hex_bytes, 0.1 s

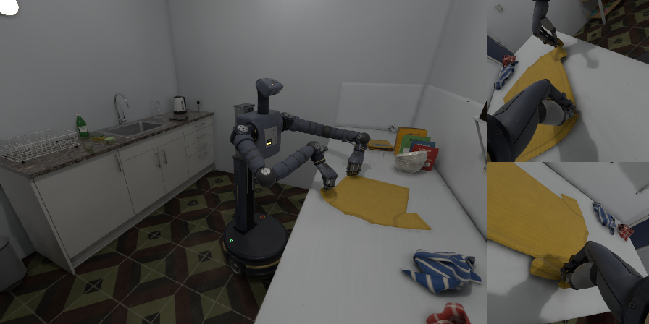R 434 596 996, -1 100 1, 67 2 -74, 0, tips 14 38 124, 22 48 125, 3 48 125, -13 47 121, -28 49 109. L 637 614 1193, -3 100 2, 60 0 80, 0, tips 13 -41 124, 22 -50 126, 4 -52 125, -12 -47 122, -28 -49 109. Base. Camera 1525, -1 41 91, 100 1 0

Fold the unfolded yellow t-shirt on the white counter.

8138547968228087CDFF88008008008008008008008008008008008008008008007DA7FD7CB80181D801FFF800800800800800800800800800800800800800800800800800800
